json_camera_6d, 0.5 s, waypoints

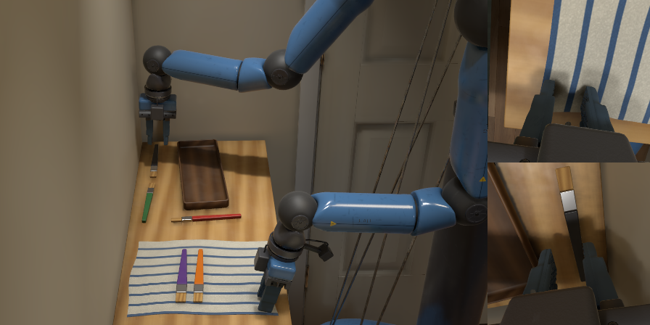R -228 -64 1850, -6 86 51, -100 -3 -7, 31. L 44 276 1403, -25 83 50, -2 -52 86, 30. Base. Camera 978, 1 -86 -52
{"right": {"position": [-0.228, -0.064, 1.850], "rotation": [0.048, 0.513, -0.857, -0.997, -0.029, -0.073], "gripper": 0.031}, "left": {"position": [0.044, 0.276, 1.403], "rotation": [-0.967, -0.209, -0.144, -0.016, -0.516, 0.857], "gripper": 0.030}, "base": [0.000, 0.000, 0.000]}

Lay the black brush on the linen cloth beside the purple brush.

{"right": {"position": [-0.240, -0.012, 1.879], "rotation": [0.056, 0.513, -0.857, -0.997, -0.024, -0.080], "gripper": 0.025}, "left": {"position": [0.045, 0.278, 1.404], "rotation": [-0.968, -0.208, -0.144, -0.017, -0.516, 0.857], "gripper": 0.030}, "base": [0.000, 0.000, 0.000]}
